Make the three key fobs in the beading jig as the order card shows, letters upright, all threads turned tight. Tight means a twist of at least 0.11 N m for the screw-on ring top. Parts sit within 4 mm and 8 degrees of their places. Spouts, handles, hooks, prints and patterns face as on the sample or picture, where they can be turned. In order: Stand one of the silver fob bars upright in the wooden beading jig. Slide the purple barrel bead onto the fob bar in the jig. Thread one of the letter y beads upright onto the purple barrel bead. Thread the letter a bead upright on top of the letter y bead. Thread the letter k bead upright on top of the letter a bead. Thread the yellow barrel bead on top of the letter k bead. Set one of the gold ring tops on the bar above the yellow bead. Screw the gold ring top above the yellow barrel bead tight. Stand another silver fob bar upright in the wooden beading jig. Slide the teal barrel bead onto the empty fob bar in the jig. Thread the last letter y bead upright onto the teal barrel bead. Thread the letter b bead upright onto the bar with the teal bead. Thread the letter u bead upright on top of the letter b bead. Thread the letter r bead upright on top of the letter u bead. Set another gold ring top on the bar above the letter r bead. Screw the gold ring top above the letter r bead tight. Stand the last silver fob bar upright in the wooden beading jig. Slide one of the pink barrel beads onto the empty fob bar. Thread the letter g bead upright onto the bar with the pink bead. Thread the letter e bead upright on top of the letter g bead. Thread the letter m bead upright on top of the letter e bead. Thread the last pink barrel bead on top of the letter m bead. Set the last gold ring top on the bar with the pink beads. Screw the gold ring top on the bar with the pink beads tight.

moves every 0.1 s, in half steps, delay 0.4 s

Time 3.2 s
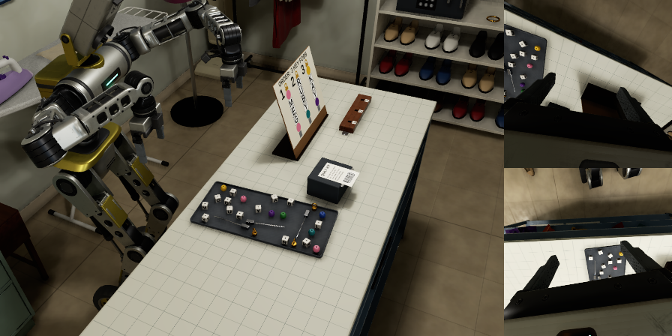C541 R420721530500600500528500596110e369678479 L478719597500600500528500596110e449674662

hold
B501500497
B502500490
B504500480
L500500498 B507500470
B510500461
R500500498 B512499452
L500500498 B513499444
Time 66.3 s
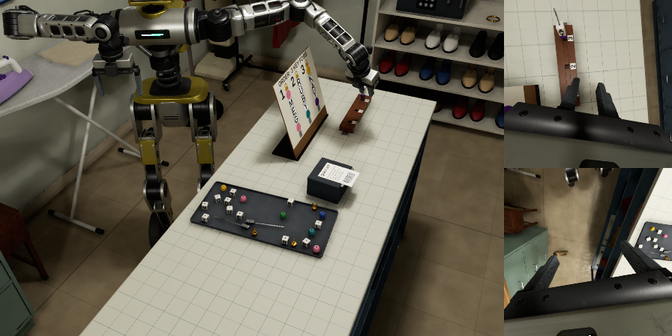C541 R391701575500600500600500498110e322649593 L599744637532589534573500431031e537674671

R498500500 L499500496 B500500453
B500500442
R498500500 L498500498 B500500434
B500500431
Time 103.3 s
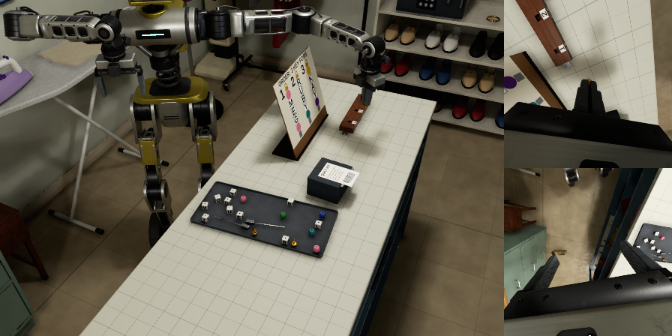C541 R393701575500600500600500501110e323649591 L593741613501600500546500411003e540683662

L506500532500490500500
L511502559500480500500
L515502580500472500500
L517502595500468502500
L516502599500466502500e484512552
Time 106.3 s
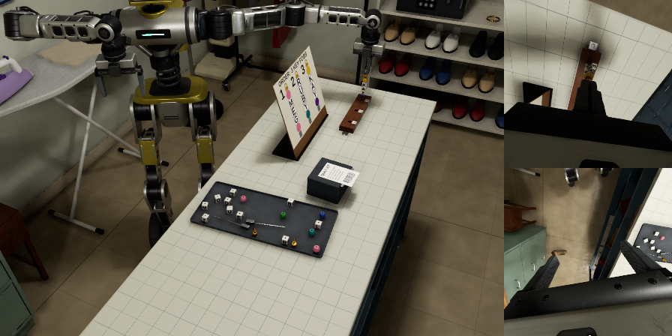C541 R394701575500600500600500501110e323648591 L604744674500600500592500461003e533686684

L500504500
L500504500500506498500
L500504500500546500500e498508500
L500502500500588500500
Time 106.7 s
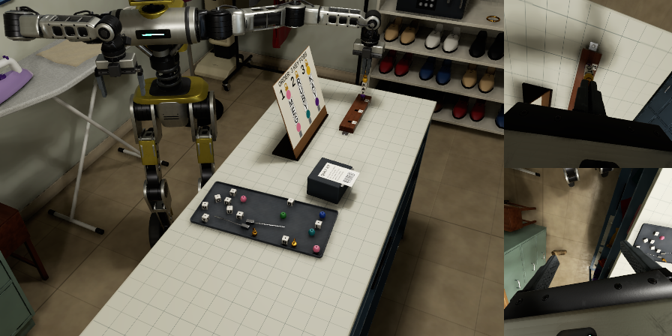C541 R393701575500600500600500501110e323648591 L604745674500600500592500461003e533686684

L502502500500608500500
L500502500500612500500
L500502500500612500500
L500502500500612500500e500504500
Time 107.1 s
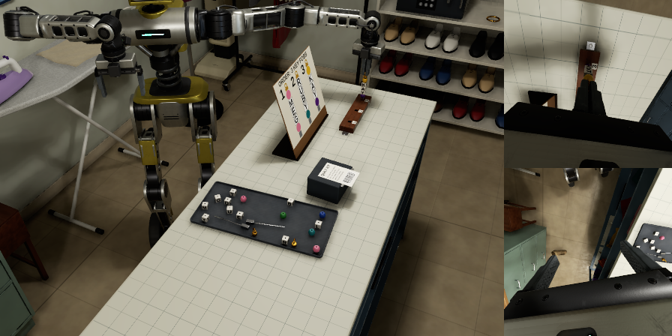C541 R393701575500600500600500501110e323648591 L604746674500600500581500441003e533687685

L500502500500612500500
L500502500500612500500
L500502500500612500500
L500502500500612500500
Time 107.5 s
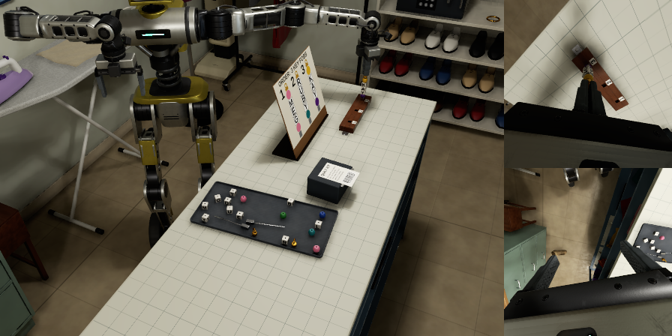C541 R393701575500600500600500501110e323649591 L604746674500600500510500401003e533686685

L500502500500614500500e500502500
L500502500500614500500
L500502500500612500500
L500502500500608500500
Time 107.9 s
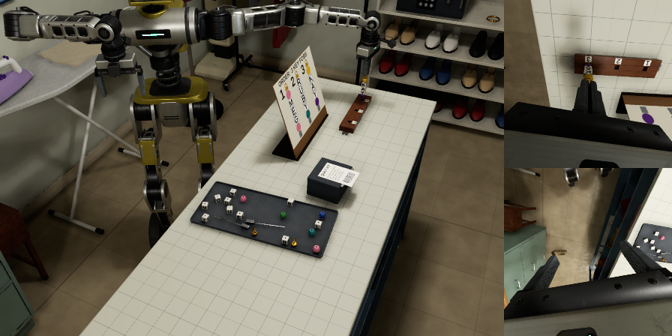C541 R393701575500600500600500501110e323649591 L604746674500600500433500425003e533686685

L500502500500588502500e499504496
L500502500500564502500
L500502500500536500500
hold
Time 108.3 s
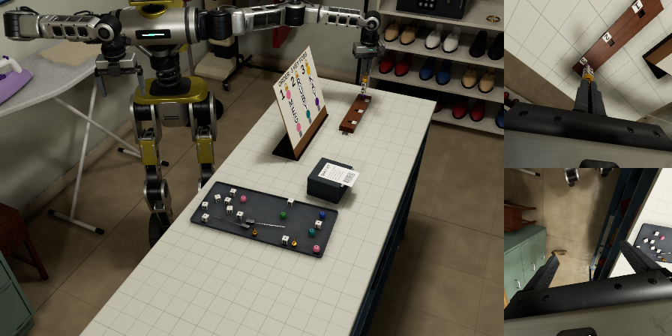C541 R393701575500600500600500501110e323649591 L604746674500600500400500500003e533686685

hold
hold
L500502500500498500527
hold
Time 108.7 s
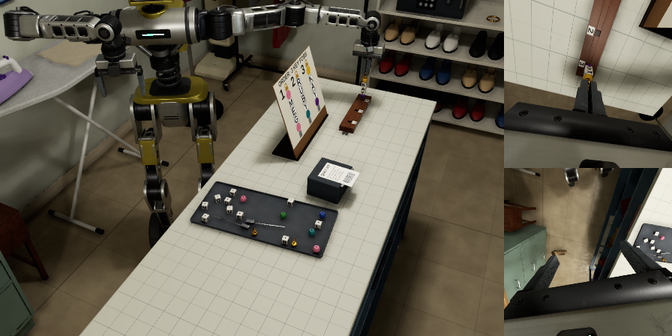C541 R393701575500600500600500501110e323649591 L604746674500600500408500539003e533686684

hold
L500500500500500502500
L500500500500476502500
L500502498500430500500
L500502500500398500500
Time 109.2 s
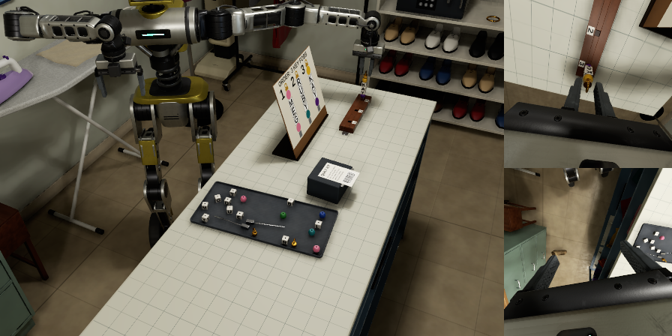C541 R393701575500600500600500501110e323649591 L604746674500600500408500539030e533686685

L500502500500390500500e498504502
L500502500500388500500
L500502500500388500500
L500502502500388500500e500506502
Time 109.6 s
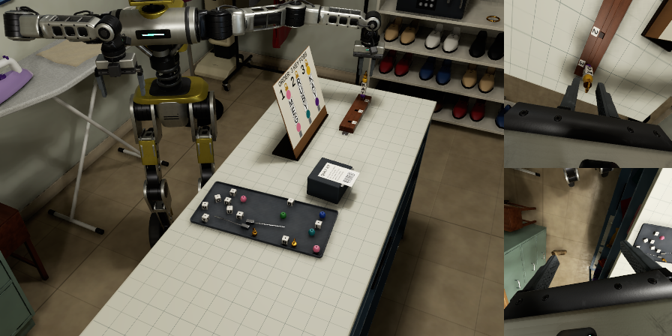C541 R393701575500600500600500501110e323649591 L604746674500600500401500516030e533686684

L500502500500388500500
L500504500500388500500
L500504500502388500500
L500502500500388500500e500508500
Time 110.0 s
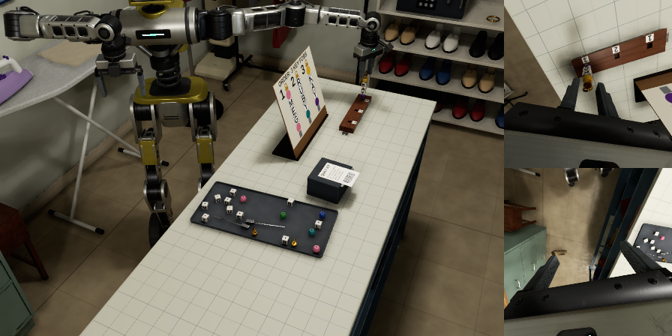C541 R393701575500600500600500501110e323649591 L604747674500600500421500438030e533686684

L502502500500388500500
L500502500500388500500
L500502500500388500500
L500502500500400500500
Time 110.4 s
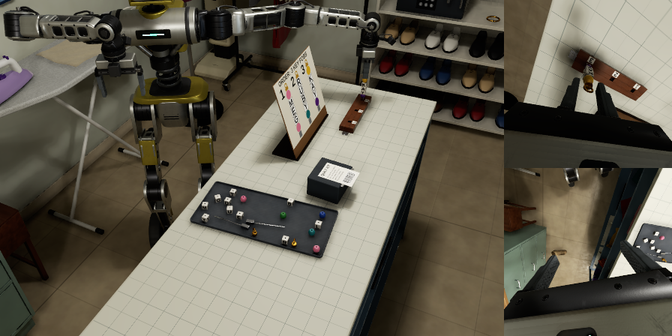C541 R393701575500600500600500501110e323649591 L604747674500600500493500400030e533687684

L500504500500422500500e498508500
L500502500500450500500
hold
L500500500
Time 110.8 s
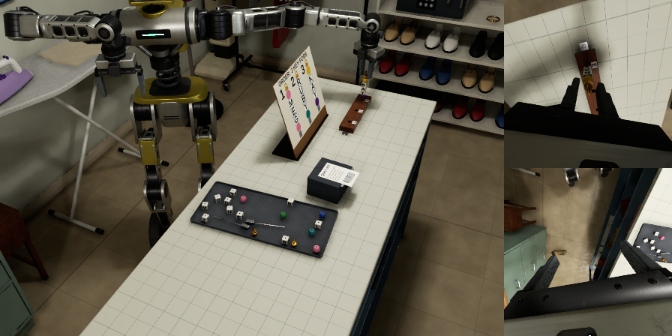C541 R393701575500600500600500501110e323649591 L604748674500600500570500428030e533687684

L500500500500500500500
L500500500500500500479
hold
hold
